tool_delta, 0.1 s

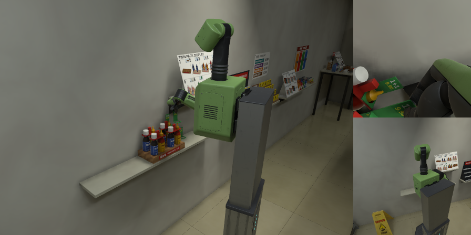R -1 574 1614, 26 85 46, -67 -19 72, 0, tips 15 40 123, 17 53 125, 7 45 63, -11 43 55. Base. Camera 844, 1 36 93, 100 -2 0

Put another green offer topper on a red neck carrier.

R502499504500500499500t501509497i501493497m500500501r500500500 B500500500
